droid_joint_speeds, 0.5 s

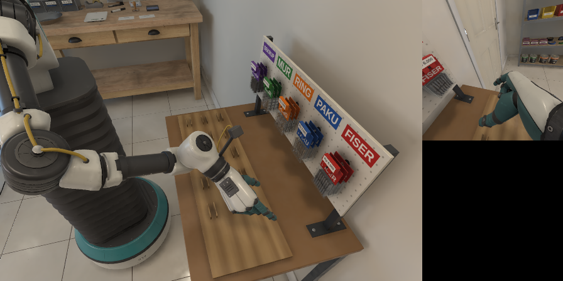R joints -24 65 89 0 -56 158, 378 -692 184, 67 -23 -70, -32 -95 1, 60, tips 15 -4 125, 15 98 125, 7 43 74, -10 40 66, -21 39 60. Torso joints 450. Base. Camera 97 -874 716, 38 59 -71, 83 -55 -1

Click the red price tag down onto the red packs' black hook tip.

done
